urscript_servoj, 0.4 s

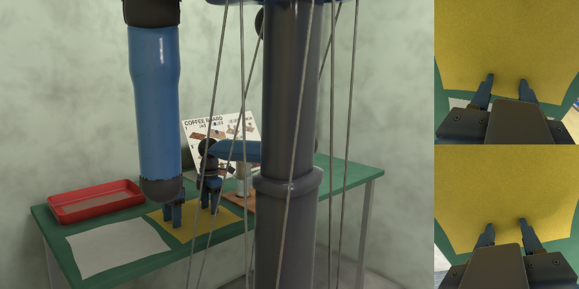R joints -18 -21 109 0 -88 -62, 289 -148 13, 0 0 -100, 99 -17 0, 50. L joints -42 -7 97 0 -90 -58, 312 8 13, 0 0 -100, -99 17 0, 50. Torso joints 773. Base. Camera -522 665 552, 67 -70 -26, -73 -69 -1
servoj([-0.3128, -0.3683, 1.9011, 0.0004, -1.5324, -1.0900]) # right
rq_move(119) # right
servoj([-0.7262, -0.1179, 1.6913, 0.0015, -1.5727, -1.0139]) # left
rq_move(119) # left
set_torso([0.773])
set_base([0.000, 0.000, 0.0000])

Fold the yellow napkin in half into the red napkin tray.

servoj([-0.3128, -0.3674, 1.8928, 0.0003, -1.5249, -1.0900]) # right
rq_move(135) # right
servoj([-0.7263, -0.1175, 1.6865, 0.0014, -1.5682, -1.0137]) # left
rq_move(141) # left
set_base([0.000, 0.000, 0.0001])
